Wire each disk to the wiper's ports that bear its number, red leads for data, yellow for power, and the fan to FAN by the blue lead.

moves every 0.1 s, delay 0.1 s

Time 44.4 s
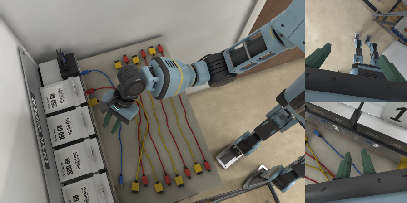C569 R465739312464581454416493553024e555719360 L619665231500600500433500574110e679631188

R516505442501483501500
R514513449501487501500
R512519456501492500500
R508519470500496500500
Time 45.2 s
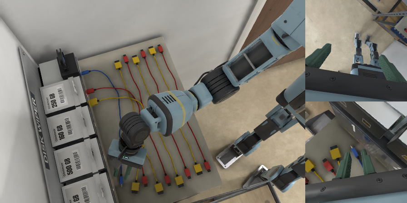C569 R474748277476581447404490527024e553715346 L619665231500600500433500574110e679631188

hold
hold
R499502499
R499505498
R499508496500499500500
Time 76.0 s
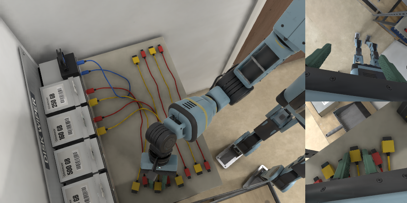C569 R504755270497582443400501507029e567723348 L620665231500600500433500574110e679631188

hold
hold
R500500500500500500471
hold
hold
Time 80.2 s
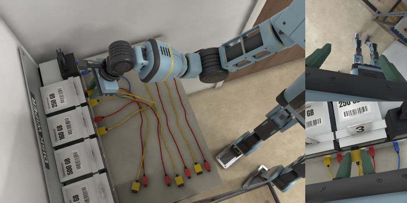C569 R448729343447583481468500595023e548714362 L620665231500600500433500574110e679631188

R487503496499500501500
R484503495
R482504495
hold
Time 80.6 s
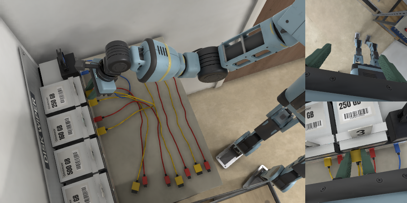C569 R446729342448583481468501595023e546712362 L621665231499600500433500574110e679631188

hold
hold
hold
R492503498
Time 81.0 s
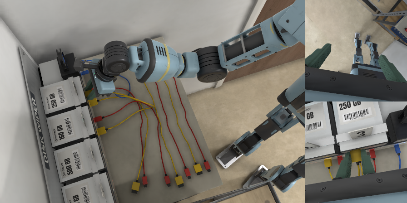C569 R446729342448584481468501595022e545711362 L621665231499600500433500574110e679631188

R498502499e506505497
R500501500
R501501500
R501501500
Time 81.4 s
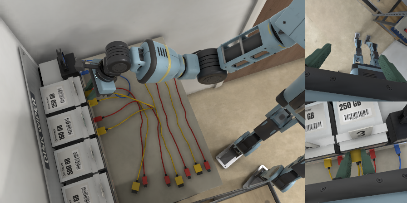C569 R446729342447582481468501595022e547713361 L619665231500600500433500574110e679631188

hold
hold
hold
hold
R502501500500500499510
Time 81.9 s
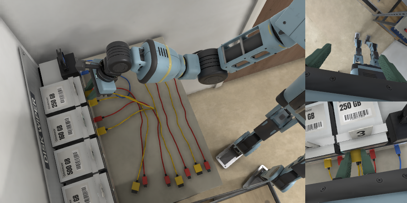C569 R446729342446582481468501595022e547713361 L619665231500600500433500574110e679631188

hold
R501500500500500500500
hold
R501498500
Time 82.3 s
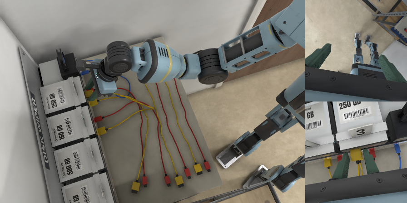C569 R447730343447582481468501595032e547713361 L620665231500600500433500574110e679631188

R502494501
R507490503
R514486505
R523487501500497500491
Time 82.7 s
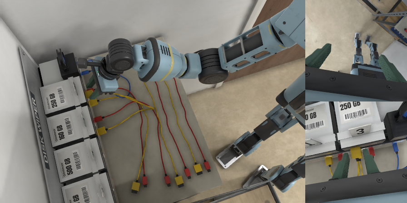C569 R449726343446582481468501595032e548714362 L619665231500600500433500574110e679631188

R531493494500492500500
R535498482500484500500
R536501468500476500500
R536502457500471499500
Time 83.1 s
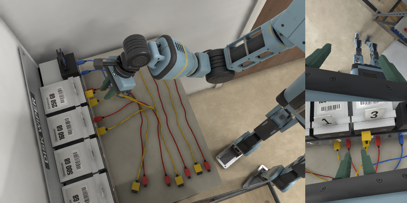C569 R463723339450582472451501587023e554718364 L620665231500600500433500574110e679631188

R536502453500469499500
R536502452500468500500e505503495
R536502451500467500500e502501492
R537503451500467499500e500500492
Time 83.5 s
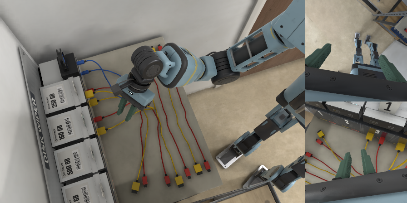C569 R479724319468582452417500556023e559721364 L619665231500600500433500574110e679631188

R537504453500467499500e498498492
R537507454500467499500e496498492
R536508455499468500500e491495499
R534515459499471499500e493496499
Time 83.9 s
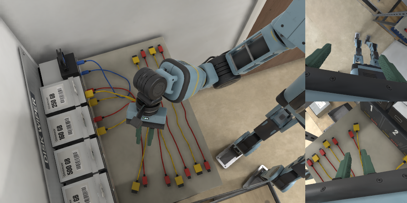C569 R496726298495582443400500509023e558720360 L619665231500600500433500574110e679631188

R531523463500475500500
R527533468500481500500
R521540474499488500500
R515537481500494500500
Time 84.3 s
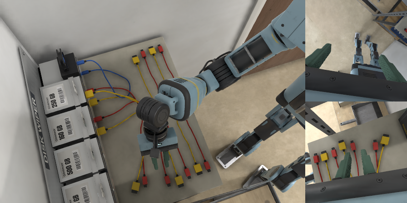C569 R509738283514582445403500475023e557720358 L620665231500600500433500574110e679631188

R509527489500498500500
R505515494
hold
R500501500
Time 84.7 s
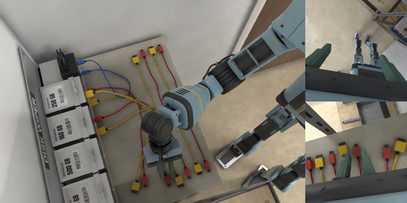C569 R512748278517582445404500472023e561722357 L619665231500600500433500574110e679631188

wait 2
R500502499
R500505497500501500500
R500509494
R500512493500501500500
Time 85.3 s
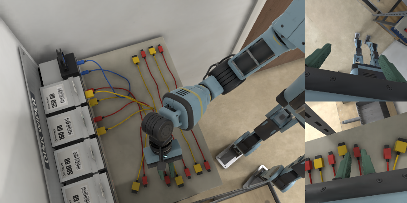C569 R512749277516582445404500472023e561722356 L620665231500600500433500574110e679631188

R500511495500501500500
R501509497
R501507498
R500505499
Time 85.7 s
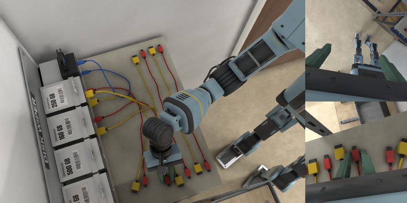C569 R512754275516582445404500473023e562722355 L619665231500600500433500574110e679631188

hold
hold
hold
R500500500500500500476
hold
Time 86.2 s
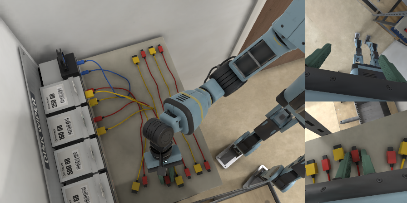C569 R512755275515582445404500474023e562722355 L620665231500600500433500574110e679631188

hold
hold
R500497500
R500493500
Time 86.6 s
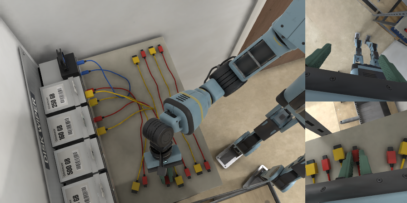C569 R512755275516582445404500474015e562722355 L619665231500600500433500574110e679631188

R498483502500502500500e500500499
R495472506500505500500e499499500
R491462512500508500500e496498502
R486455519500513500500
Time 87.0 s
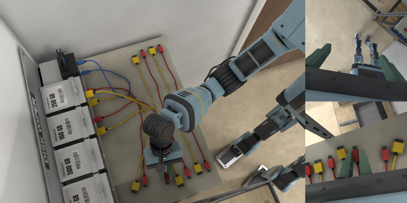C569 R511745277512582444402500479015e562722355 L620665231500600500433500574110e679631188

R481458525500518500500
R475464532500522500500
R471474539500526500500
R468485544500529500500e504503511
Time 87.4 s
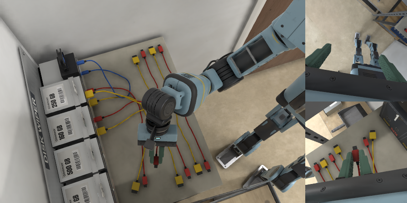C569 R501728289495582443400500508015e560721358 L620665231500600500433500574110e679631188

R466492546500530500500e505503509
R466494547501532501500e504502509
R465495549501532501500e502501508
R466496550500532501500
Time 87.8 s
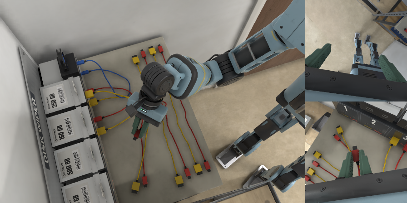C569 R486725310470582452415500553015e561722363 L620665231500600500433500574110e679631188

R466497550500532501500
R466497550501531500500
R467499551501528500500
R468500550500522501500
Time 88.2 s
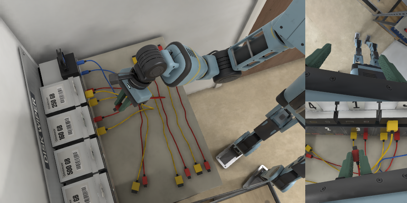C569 R471723332451582471449500586015e560722366 L620665231500600500433500574110e679631188

R468503548500516501500
R469507544501509500500
R472510533
R475511519
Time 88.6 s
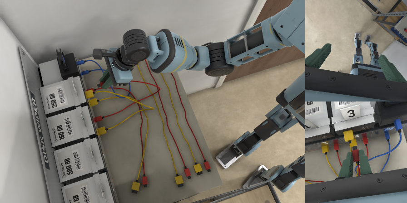C569 R457726352446583482468500595015e555718370 L620665231500600500433500574110e679631188

R480509507
R487506500
R493502498
hold
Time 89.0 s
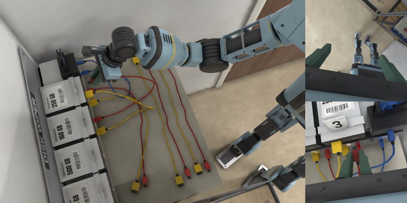C569 R449729355446582482467500594015e550715372 L619665231500600500433500574110e679631188

R500500500
hold
hold
R497500500499501500500
R493500501498501501500
